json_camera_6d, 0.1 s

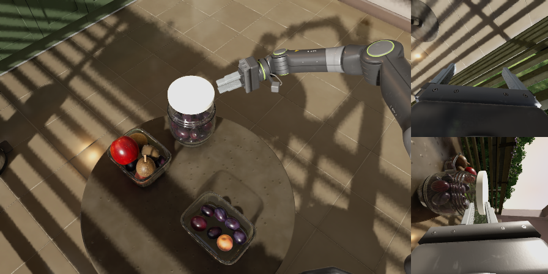R 50 -161 982, -93 37 -2, -17 -49 -85, 24. L -55 722 527, -2 56 83, 16 82 -55, 110. Camera 950, 2 -56 -83
{"right": {"position": [0.050, -0.161, 0.982], "rotation": [0.325, 0.790, -0.520, -0.172, -0.491, -0.854], "gripper": 0.024}, "left": {"position": [-0.055, 0.722, 0.527], "rotation": [0.988, -0.119, 0.101, 0.156, 0.822, -0.548], "gripper": 0.110}}

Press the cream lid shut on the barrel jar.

{"right": {"position": [0.061, -0.165, 0.981], "rotation": [0.363, 0.793, -0.490, -0.199, -0.448, -0.872], "gripper": 0.024}, "left": {"position": [-0.055, 0.722, 0.527], "rotation": [0.988, -0.120, 0.101, 0.156, 0.822, -0.548], "gripper": 0.110}}
